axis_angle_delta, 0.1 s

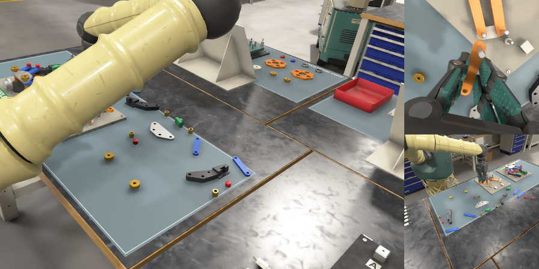R 674 -141 108, 0 -1 -100, 100 -6 0, 17. Base. Camera -188 -677 648, 82 19 -54, 28 -95 9

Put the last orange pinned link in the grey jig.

position: 1.0 3.7 0.1; rotation: 0.03 0.00 -1.00 19.5; gripper: 0.0
base: 0.0 0.0 0.0
